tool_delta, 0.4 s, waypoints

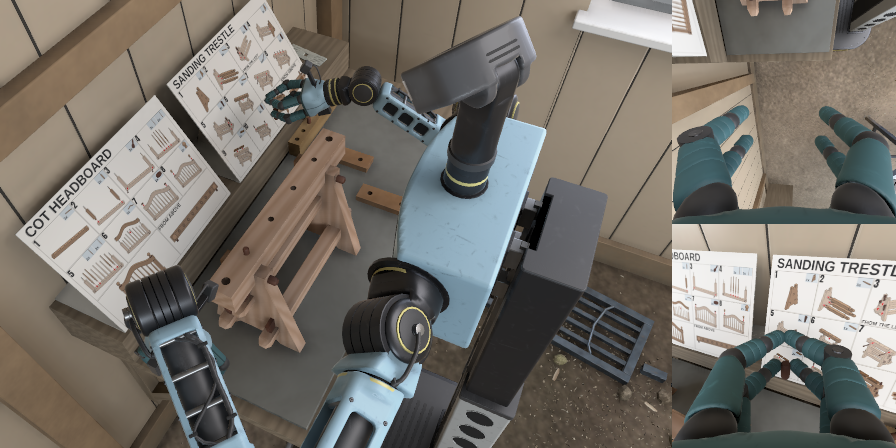R -145 889 1020, -94 33 12, 13 0 99, 0, tips 19 -6 130, 19 7 131, -19 14 131, -19 -11 131. L -224 807 345, -9 99 5, 89 10 -45, 72, tips 19 44 131, 19 -44 131, -19 -44 131, -19 44 131. Base. Camera 1201, 0 80 60, 100 0 0

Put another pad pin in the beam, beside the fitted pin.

R539370470556500480501t500502499i500496498m500493498r500507497 L500500500500500500501t500500500i500500500m500500500r500501500
